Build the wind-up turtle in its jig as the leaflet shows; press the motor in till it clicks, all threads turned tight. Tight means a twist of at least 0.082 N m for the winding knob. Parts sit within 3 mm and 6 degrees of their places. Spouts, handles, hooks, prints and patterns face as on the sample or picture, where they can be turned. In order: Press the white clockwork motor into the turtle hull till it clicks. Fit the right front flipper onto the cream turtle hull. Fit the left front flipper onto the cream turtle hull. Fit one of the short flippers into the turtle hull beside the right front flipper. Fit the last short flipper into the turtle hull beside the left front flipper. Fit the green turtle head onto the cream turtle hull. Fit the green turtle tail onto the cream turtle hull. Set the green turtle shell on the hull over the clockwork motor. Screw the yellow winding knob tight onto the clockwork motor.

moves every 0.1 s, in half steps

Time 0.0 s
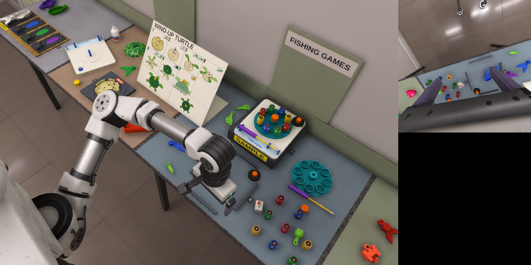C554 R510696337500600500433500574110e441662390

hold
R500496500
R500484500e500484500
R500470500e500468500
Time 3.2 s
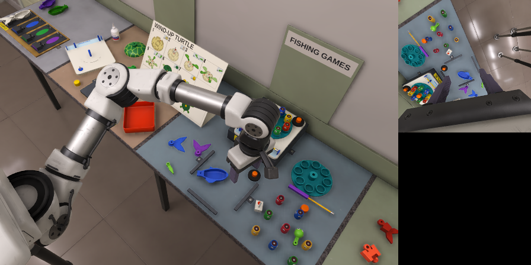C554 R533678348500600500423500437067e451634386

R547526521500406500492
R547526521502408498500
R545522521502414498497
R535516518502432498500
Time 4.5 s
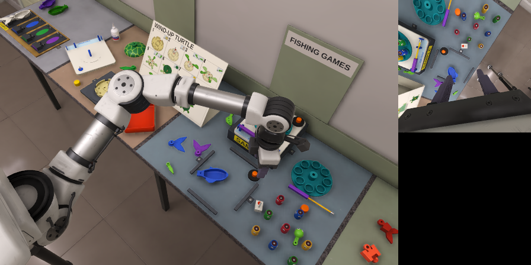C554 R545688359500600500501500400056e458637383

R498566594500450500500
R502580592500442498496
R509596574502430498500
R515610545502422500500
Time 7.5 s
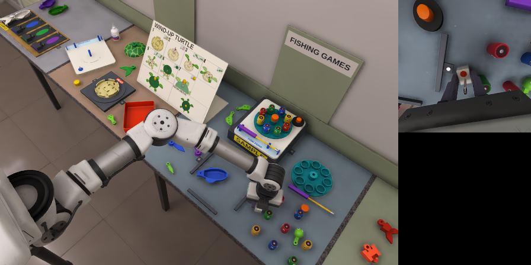C554 R556755354500600500596500473026e474667378

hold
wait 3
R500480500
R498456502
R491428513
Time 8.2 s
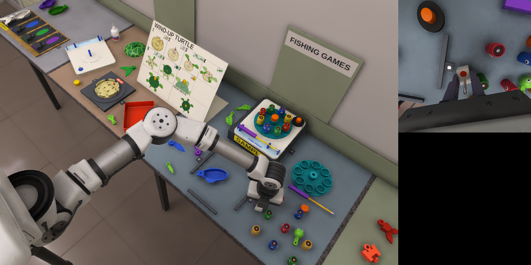C554 R556753354500600500596500473025e473665378

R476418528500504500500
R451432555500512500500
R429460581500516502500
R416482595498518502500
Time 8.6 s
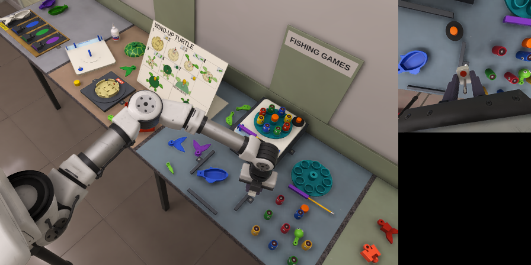C554 R547738365501600501594500467025e462656386

R414488598498520502500
R414492600500520500500
R414494598500518500500
R414498598500518502500
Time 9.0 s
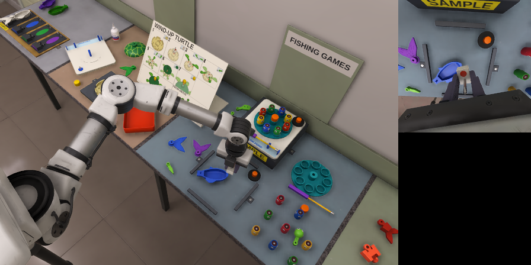C554 R530736385501600500589499454025e443653397

R414498598500520502500
R414500600500520500500
R414502598500518500500
R421506589500516500500
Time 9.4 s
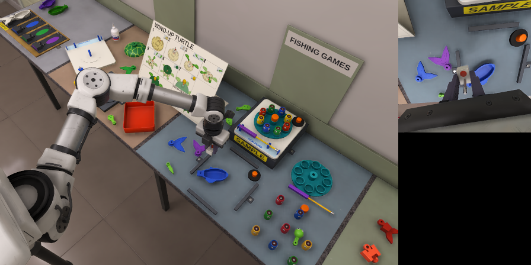C554 R514736403501600500583499444025e425652402

R433506576500516502500
R449504557500512502500
R466502536500508500500
R485502517
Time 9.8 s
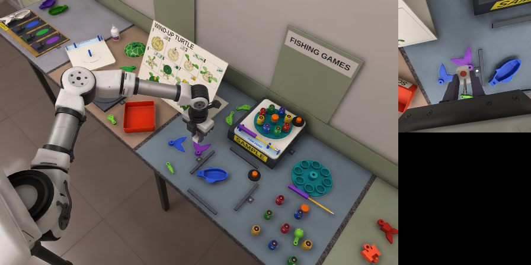C554 R502737417500600500577500436025e415653403

hold
hold
R500500500
hold
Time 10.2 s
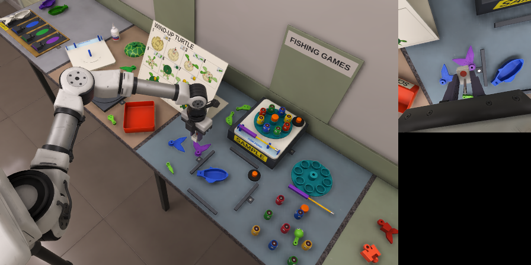C554 R500737419500600500576500435025e415653403

B499503500
B497508500
B494515500
B491522500
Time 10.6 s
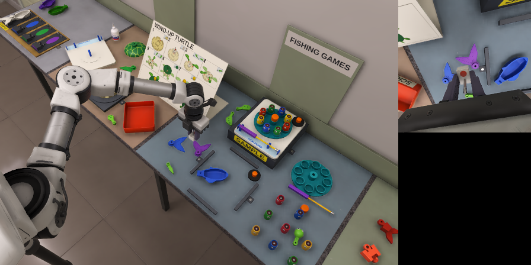C554 R497738421500600500576500435025e412653405

B489527500
B488532500
B486536500
B485539500
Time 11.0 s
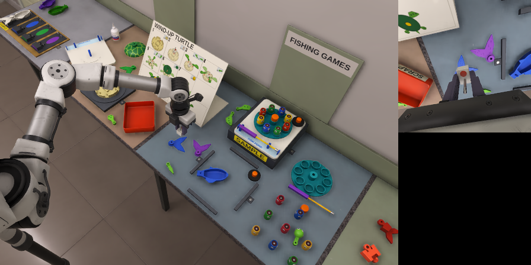C554 R484738427500600500576500435025e400653411

B483542500
B483543500
B483544500
B483543500
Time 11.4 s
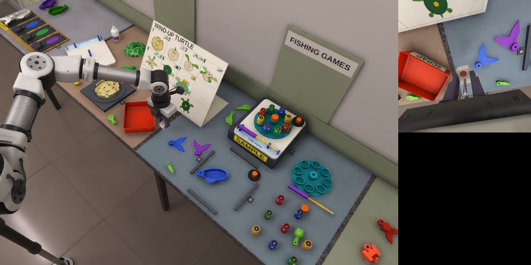C554 R466737436500600500576500435025e383653419

B483542500
B484540500
B486537500
B488532500
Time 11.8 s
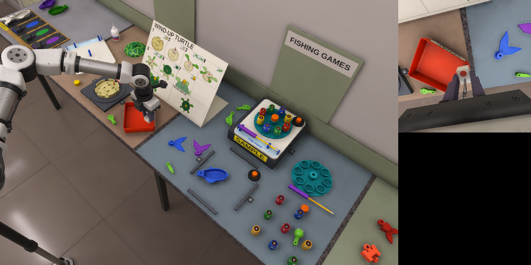C554 R452737442501600500576500435025e366653427

B489527500
B491522500
B494517500
B496510500
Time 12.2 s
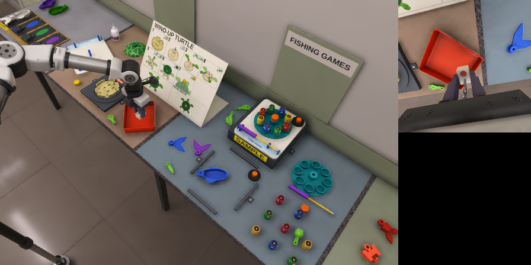C554 R442737447501600500576499435025e357653432

hold
hold
hold
hold
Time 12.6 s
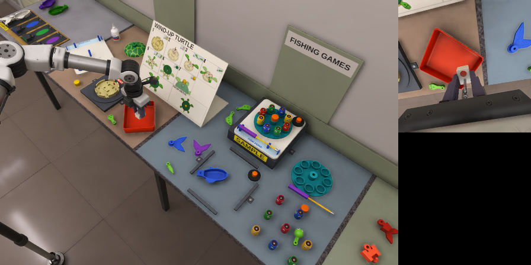C554 R442737447500600500576500435025e356653432

hold
hold
hold
R498500502
R487498515
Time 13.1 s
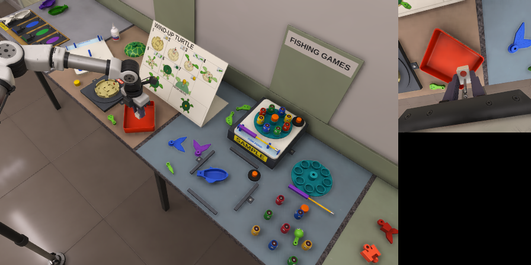C554 R442737448500600500576500435025e356653432

R470498532
R449496557500502500500
R433496576
R421496589500502500500
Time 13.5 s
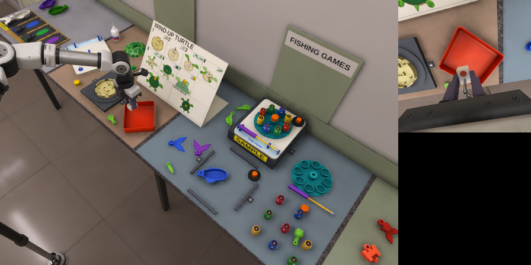C554 R431737460501600500575500434025e349654432

R416500595
R414502600500502500500
R412506600
R412508600500502502500
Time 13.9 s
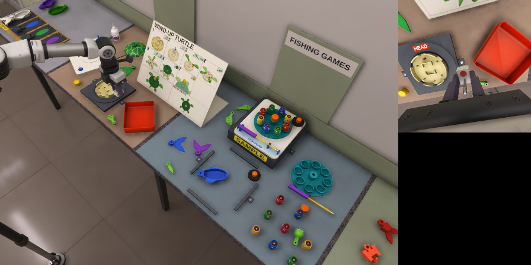C554 R413737481501600500575499433025e340657432

R414512598500502502500
R423514589
R434520574502502500500
R457526549
